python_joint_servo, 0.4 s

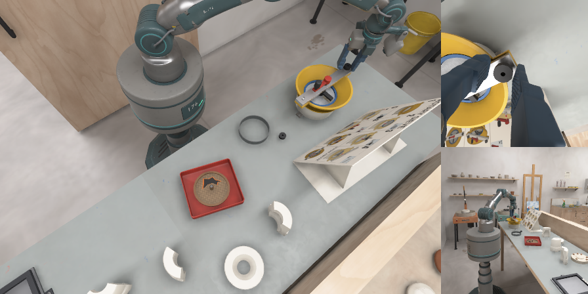R joints -35 56 55 0 69 96, 628 415 149, 0 0 -100, 88 48 0, 36. Torso joints 258. Base. Camera 640 -478 928, -26 36 -90, 82 58 0
arm.servo_j([-0.605, 0.982, 0.952, 0.004, 1.206, 1.679])
arm.gripper.move(0.036)
torso.move(0.258)
base.move(0.000, 0.000, 0.000)

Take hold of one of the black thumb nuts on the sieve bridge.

arm.servo_j([-0.626, 0.961, 0.993, 0.003, 1.184, 0.729])
